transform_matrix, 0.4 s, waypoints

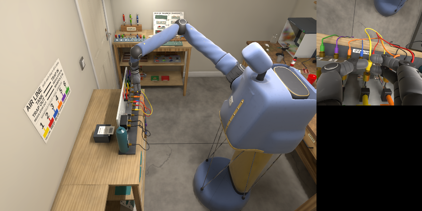R 807 -332 1030, -5 12 -99, -13 98 13, 3, tips 0 -14 158, 15 10 159, -15 13 160. Base. Camera 657 935 2076, -1 -73 -69, -100 1 0
matrix: -0.991 -0.125 -0.052 0.807 -0.131 0.984 0.122 -0.332 0.036 0.127 -0.991 1.030; gripper: 0.003; thumb: 0.000 -0.014 0.158; index: 0.015 0.010 0.159; middle: -0.015 0.013 0.160
base: 0.000 0.000 0.000

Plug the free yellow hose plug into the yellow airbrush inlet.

matrix: -0.989 -0.121 -0.087 0.807 -0.130 0.986 0.107 -0.333 0.073 0.117 -0.990 1.032; gripper: 0.000; thumb: 0.000 0.002 0.148; index: 0.015 -0.002 0.152; middle: -0.015 -0.003 0.151
